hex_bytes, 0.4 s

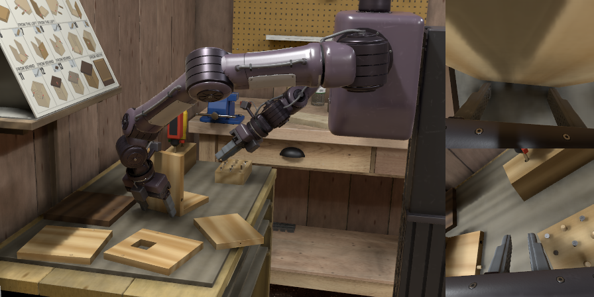R 10 491 1747, -74 66 12, 45 36 82, 22. L -157 566 1494, 26 87 43, 86 0 -51, 80. Base. Camera 595, 1 26 97, 100 -2 0

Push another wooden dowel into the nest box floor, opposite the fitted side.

7D3A356A297BA8E41ECC780080080080080080046F800800800
